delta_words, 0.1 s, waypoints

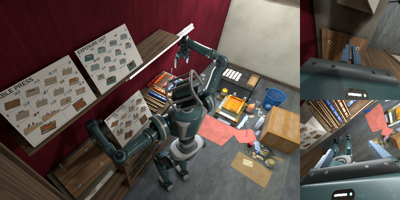R 246 932 1235, 0 100 0, 84 0 54, 110. L -401 1231 714, 1 100 1, 80 0 -61, 9. Base. Camera 1430, -1 74 67, 100 1 0

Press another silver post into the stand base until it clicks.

R up 1 L left 95 down 59 away 7 tipnear 1 tipleft 1 close 9 B500500500
